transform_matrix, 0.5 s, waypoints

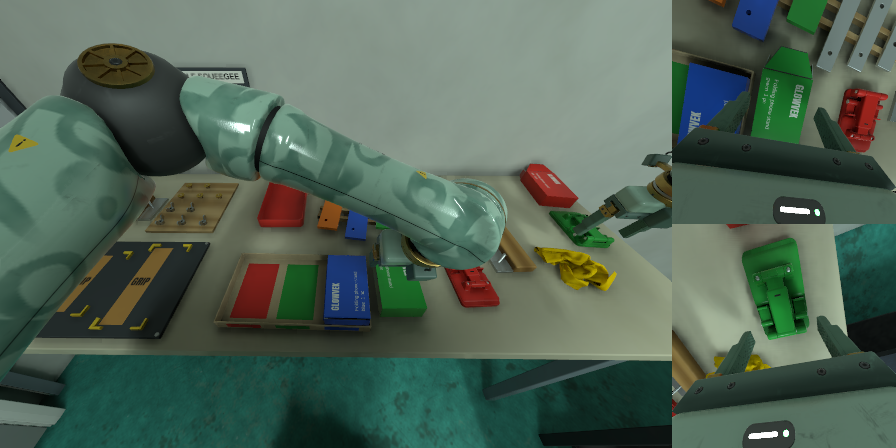R 565 -604 867, 20 -3 -98, -9 -100 1, 88. L 461 -117 890, 43 1 -90, 2 -100 0, 90. Base. Camera 210 1 1237, 71 1 -71, 1 -100 0
right matrix: 0.977 -0.086 0.195 0.565 -0.082 -0.996 -0.030 -0.604 0.197 0.013 -0.980 0.867; gripper: 0.088
left matrix: 0.904 0.016 0.427 0.461 0.013 -1.000 0.010 -0.117 0.427 -0.004 -0.904 0.890; gripper: 0.090
base: 0.000 0.000 0.000

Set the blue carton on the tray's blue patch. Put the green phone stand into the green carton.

right matrix: 0.976 -0.086 0.198 0.564 -0.082 -0.996 -0.030 -0.605 0.200 0.013 -0.980 0.835
left matrix: 0.904 0.017 0.428 0.458 0.013 -1.000 0.011 -0.117 0.428 -0.004 -0.904 0.856
